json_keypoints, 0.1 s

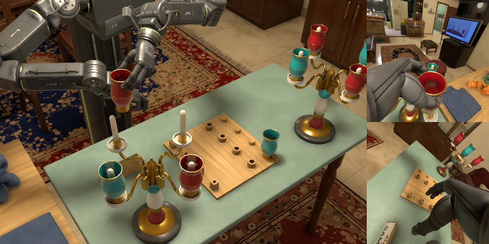R 363 -200 251, 0 0 -100, 34 94 0, 69, tips 12 -2 105, 20 79 106, 5 80 105, -8 33 56, -18 33 50. L 474 -291 479, -25 -71 -66, -94 34 -1, 44, tips 13 -11 104, 20 -70 105, 5 -67 105, -9 -36 47, -19 -35 42. Base. Camera 1187 -771 1090, -53 52 -67, 70 71 -1
{"right": {"points": [363.3, -200.4, 371.3, 348.0, -242.1, 251.2, 378.3, -158.2, 251.3], "thumb": [12.4, -1.8, 104.7], "index": [20.2, 79.5, 105.5], "middle": [5.5, 80.4, 105.4], "ring": [-8.4, 33.3, 55.7], "little": [-18.1, 33.1, 50.2]}, "left": {"points": [504.1, -205.6, 558.0, 443.9, -280.0, 478.7, 504.6, -301.8, 479.4], "thumb": [13.0, -11.0, 104.3], "index": [20.0, -69.6, 105.1], "middle": [4.8, -66.7, 105.2], "ring": [-9.0, -35.8, 47.0], "little": [-18.6, -34.9, 42.5]}, "base": [0.0, 0.0, 0.000]}

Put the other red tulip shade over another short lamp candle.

{"right": {"points": [363.1, -200.2, 371.3, 347.8, -242.0, 251.3, 378.1, -158.0, 251.4], "thumb": [12.7, -2.3, 104.6], "index": [20.2, 79.6, 105.5], "middle": [5.4, 80.5, 105.4], "ring": [-8.4, 33.3, 54.9], "little": [-17.9, 33.1, 50.3]}, "left": {"points": [501.2, -246.0, 572.9, 442.6, -319.0, 493.8, 487.8, -339.4, 494.6], "thumb": [14.4, -29.1, 101.3], "index": [19.6, -60.5, 104.3], "middle": [4.5, -56.3, 103.1], "ring": [-9.1, -36.0, 47.0], "little": [-18.3, -34.9, 42.4]}}
